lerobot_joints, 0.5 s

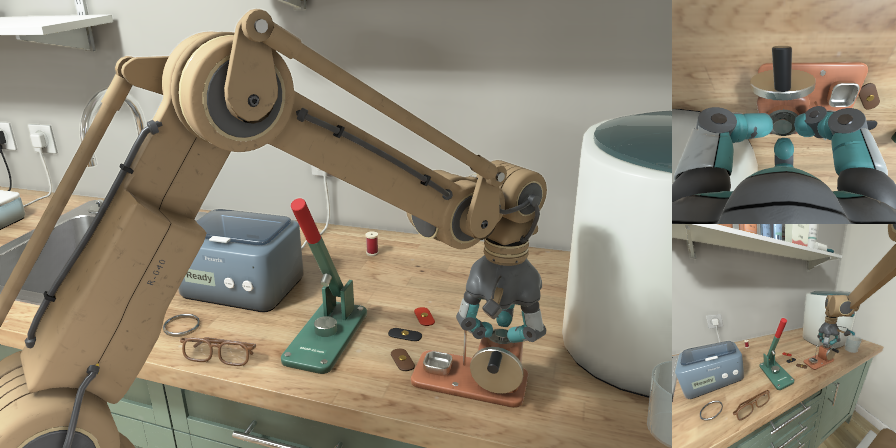R joints 36 38 125 0 90 -96, 518 -352 104, 0 0 -100, 50 87 0, 27, tips 0 -24 109, 21 12 109, -20 12 109. Torso joints 144. Camera -280 -460 630, 83 38 -41, 39 -92 -6
{"j1.pos": 35.8, "j2.pos": 38.4, "j3.pos": 125.1, "j4.pos": 0.1, "j5.pos": 89.9, "j6.pos": -96.0, "grip.pos": 20, "thumb_x.pos": 0.0, "thumb_y.pos": -24.2, "thumb_z.pos": 109.3, "index_x.pos": 20.7, "index_y.pos": 11.9, "index_z.pos": 109.1, "middle_x.pos": -20.1, "middle_y.pos": 11.6, "middle_z.pos": 109.0, "t1.pos": 143.6}

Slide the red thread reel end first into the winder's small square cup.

{"j1.pos": 33.0, "j2.pos": 37.8, "j3.pos": 121.3, "j4.pos": 0.3, "j5.pos": 89.1, "j6.pos": -91.6, "grip.pos": 34, "thumb_x.pos": 0.0, "thumb_y.pos": -32.3, "thumb_z.pos": 109.7, "index_x.pos": 29.2, "index_y.pos": 16.2, "index_z.pos": 110.1, "middle_x.pos": -28.1, "middle_y.pos": 16.4, "middle_z.pos": 110.2, "t1.pos": 143.7}
